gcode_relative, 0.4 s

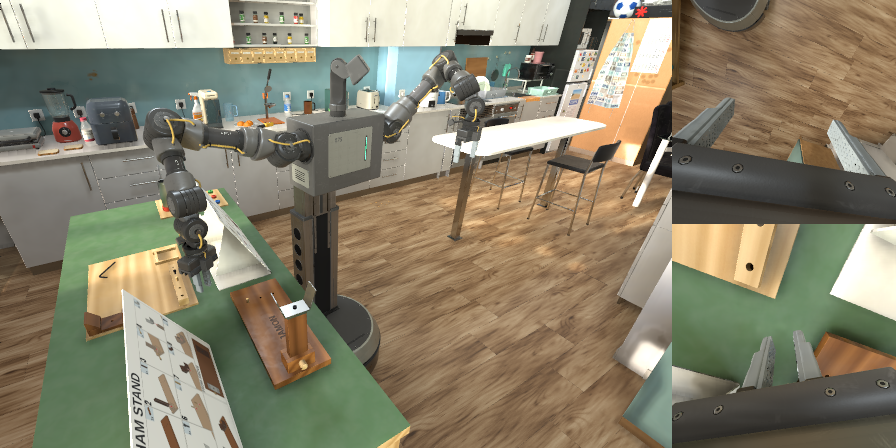R 191 -644 947, 0 0 -100, -44 90 0, 23. L 345 454 1190, 0 0 -100, 0 100 0, 110. Base. Camera 1117 -860 1638, -68 55 -48, 62 78 1

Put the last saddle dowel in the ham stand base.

T1 G91 G1 X-96.2 Y-35.1 Z-0.6
